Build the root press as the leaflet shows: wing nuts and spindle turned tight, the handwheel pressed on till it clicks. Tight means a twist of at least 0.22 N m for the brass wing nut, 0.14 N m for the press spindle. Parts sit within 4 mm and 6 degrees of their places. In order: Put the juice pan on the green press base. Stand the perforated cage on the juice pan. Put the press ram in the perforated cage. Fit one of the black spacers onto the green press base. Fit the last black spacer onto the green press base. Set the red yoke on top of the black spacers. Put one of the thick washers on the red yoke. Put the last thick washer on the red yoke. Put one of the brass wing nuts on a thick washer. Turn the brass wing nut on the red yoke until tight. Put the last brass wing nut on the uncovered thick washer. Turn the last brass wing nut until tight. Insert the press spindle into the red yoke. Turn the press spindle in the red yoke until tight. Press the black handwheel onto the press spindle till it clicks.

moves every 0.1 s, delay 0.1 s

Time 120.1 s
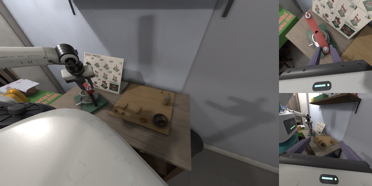C541 R605537234445518582584507555128e600581153 L421592365481590540589499545038e382519285 E543541

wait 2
L501491498e499503498
L504481496
L514477494
L527480493499500500503
L542496494497498498500
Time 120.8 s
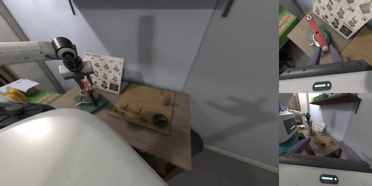C541 R605536234445518582584507555128e600581153 L425584363481590540589499545038e382520288 E543541

L552512496495496497500
L555521495495495496500
L555522494497495495500
L555522493504495493500
L555523493511494491500
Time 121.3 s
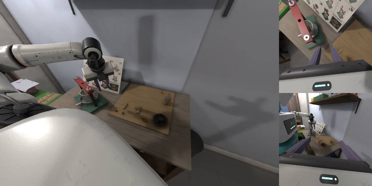C541 R605536234445518582584507555128e600581153 L457593359486593535585493553041e394532314 E543541

L554524488509494489500
L552525483501495488500
L550527477491495489500
L548529472483495492500
L546529470480495495500e539527522
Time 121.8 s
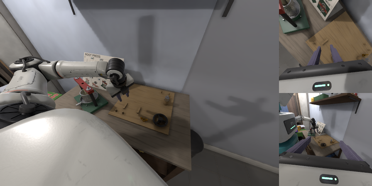C541 R605536234445518582584507555128e600581153 L485608348499596529576482563041e411548328 E543541

L545529470479495498500
L542526473483496499500
L537524476488497500500
L528519483493498500500
L520513489497499499500
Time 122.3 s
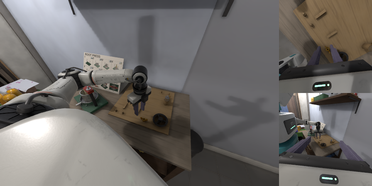C541 R605536234445518582584507555128e600581153 L506621334498600501571500571041e433561335 E543541

L510507495499499498500
hold
hold
hold
L501507500
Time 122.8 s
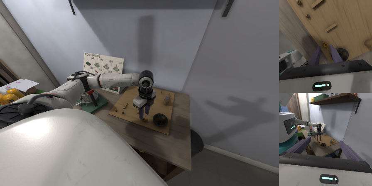C541 R605536234445518582584507555128e600581153 L509623333500600500570500571041e434563335 E543541

L501515501
L500520501
L500521500
L500519500
L500516501
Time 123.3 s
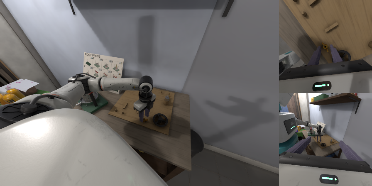C541 R605536234445518582584507555128e600581153 L509633333500600500570500571041e434566334 E543541

L500509501
L500503500
hold
L500500500500500500460
hold
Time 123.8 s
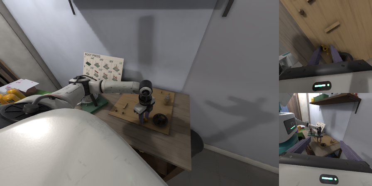C541 R605536234445518582584507555128e600581153 L509636333500600500570500571041e434567334 E543541

hold
hold
hold
hold
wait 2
L499489500
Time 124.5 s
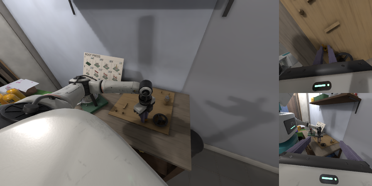C541 R605536234445518582584507555128e600581153 L509636333500600500570500571018e434567334 E543541

L497478501
L488470506
L477466513500499500500
L464469520500496500500
L456474524500492500500
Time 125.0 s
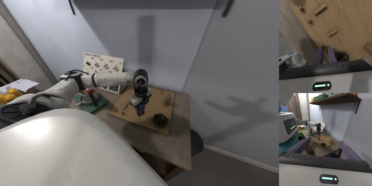C541 R605536234445518582583507555128e600581153 L499620339501600501568499573018e424558333 E543541

L453476526500487501500
L453477526500481501500
L453477527500477500500
L454476528500474500500
L455476528499472501500
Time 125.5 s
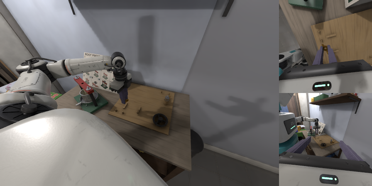C541 R605536234445518582583507555128e600581153 L474607354501600500536499593018e404542324 E543541

L456477528500472501500
L456479526500471500500
L457481525500471500500
L457482525500471501500
L458484525500471501500
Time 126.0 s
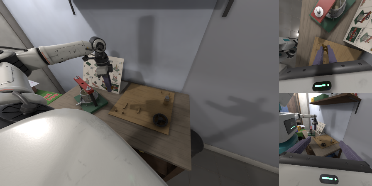C541 R605536234445518582584507555128e600581153 L449595368501600500481500598018e396532316 E543541

L457485525501471501500
L456485524501471501500e496501496
L455485525500471501500e500503500
L455486526500471500500e503503504
L452487526500472501500
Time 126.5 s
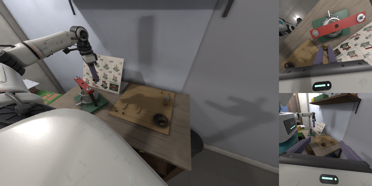C541 R605537234445518582584507555128e600581153 L422586384501600500427501568018e395532314 E543541

L449485525501472501500
L447486522501474501500
L447488519501477501500
L453493514500482502500
L459497510500486502500
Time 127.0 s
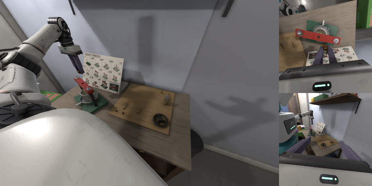C541 R605536234445518582584507555128e600581153 L394580394502600500405501531018e403538323 E543541

L469503507500490502500
L482512504500495502500
L491514503500498502500
L496508502
hold
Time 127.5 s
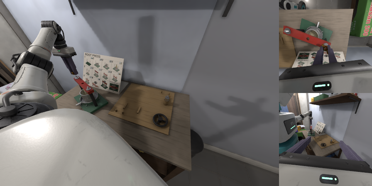C541 R605536234445518582584507555128e600581153 L387585395500600499403500523018e407539326 E543541

hold
hold
L500502501501500500500
L500505501
L501505500
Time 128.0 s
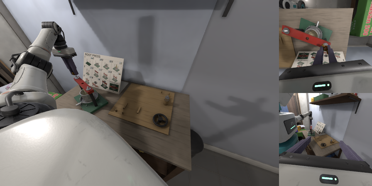C541 R605536234445518582584507555128e600581153 L387586396500600500403500523018e406539326 E543541

L501505500
L500505500
L500505500
L500505500
L500505500
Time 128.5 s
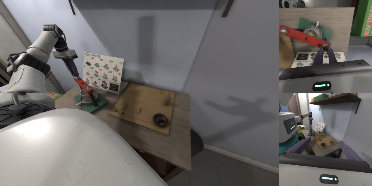C541 R605536234445518582584507555128e600581153 L387589396500600500403500523018e405539324 E543541

L500504500
L500504500
L500505500
L500504501
hold
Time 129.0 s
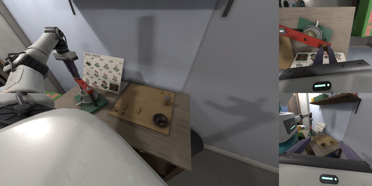C541 R605536234445518582584507555128e600581153 L387591396500600500403500523018e404539324 E543541

hold
L500502501500514500500
L500502501500529500500
L500502501500540501500
L500502501500548501500
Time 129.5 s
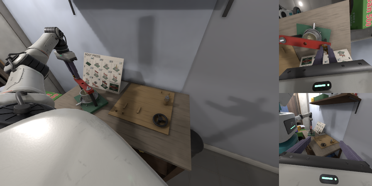C541 R605536234445518582584507555128e600581153 L387591395500600500424500565018e404539324 E543541

L500502501500552500500
L500502501500553500500
L500502501500553501500
L500502501500553501500
L500502501500553501500
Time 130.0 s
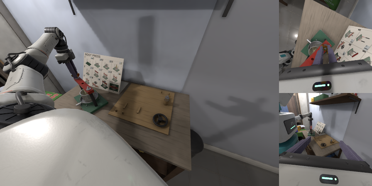C541 R605536234445518582584507555128e600581153 L387591395500600500503500600018e404539324 E543541

L500502501500554501500
L500502501500554500500
L500502501500553500500
L500502502500553501500
L500502502500553501500
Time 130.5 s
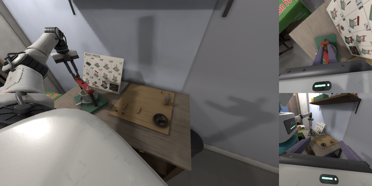C541 R605536234445518582584507555128e600581153 L387591395500600500586500551018e404539324 E543541

L500502502500553500500
L500502502500553500500
L500502502501553501500
L500502502501553501500
L501502502500553501500
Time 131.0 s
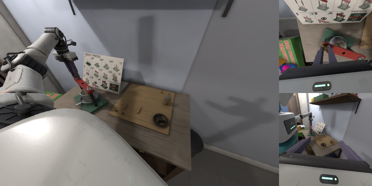C541 R605536234445518582584507555128e600581153 L387591395500600501589500455018e403539323 E543541

L501502502500553501500
L501502502500554501500
L501502502500554501500
L501502501500553501500
L501502501500553501500
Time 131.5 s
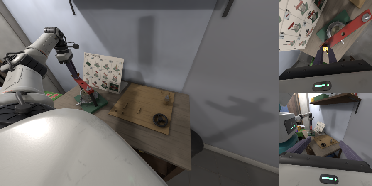C541 R605536234445518582584507555128e600581153 L387591395500600501510501400018e403539323 E543541

L501502501500553500500
L501502501500553500500
L501502501500553501500
L501502501500552501500
L501502501500544501500
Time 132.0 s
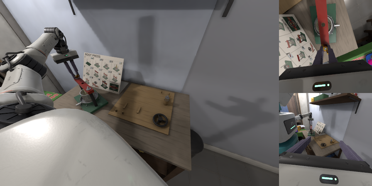C541 R605536234445518582584507555128e600581153 L387591395500600501422501438018e403539323 E543541

L501502501499534500540
L501502501499519500540
L501502501500506500540
L500502501500501500539
hold
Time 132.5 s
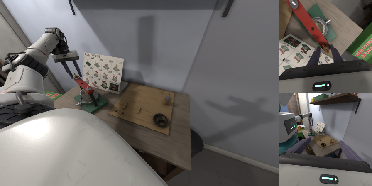C541 R605536234445518582584507555128e600581153 L387592396500600501406500465061e404539323 E543541

hold
hold
hold
L500500500500486500500
L500500500500471500500
L500500500500459500500
